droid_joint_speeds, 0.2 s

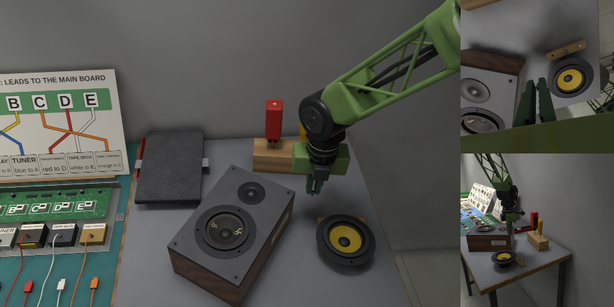R joints 3 29 116 1 36 -141, 737 -32 137, 0 1 -100, -68 -73 -1, 8. Torso joints 565. Base. Camera 423 446 840, 55 -42 -72, -63 -78 -2

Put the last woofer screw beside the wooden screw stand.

[0.21, 0.11, 0.24, 0.03, -0.36, -0.95, 1.00, 0.000, 0.000, 0.000, 0.00]
